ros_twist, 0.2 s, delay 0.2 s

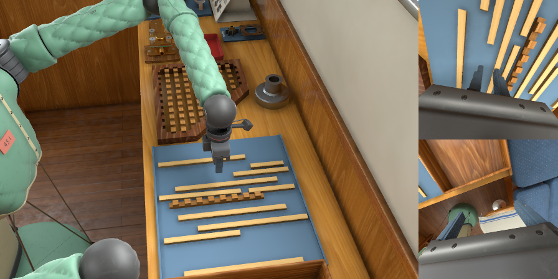R 568 -610 1074, 0 0 -100, 0 -100 0, 110. L 753 -72 912, 0 0 -100, 11 -99 0, 23. Base. Camera 706 -942 1871, 2 71 -70, 100 -2 0

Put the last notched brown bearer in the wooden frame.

right_twist: {linear: {x: 0.000, y: 0.000, z: 0.000}, angular: {x: 0.00, y: 0.00, z: 0.00}}
right_gripper: {position: 0.110}
left_twist: {linear: {x: 0.016, y: -0.135, z: -0.028}, angular: {x: 0.00, y: 0.00, z: 0.00}}
left_gripper: {position: 0.023}
cmd_vel: {linear: {x: 0.000, y: 0.000}, angular: {z: 0.00}}
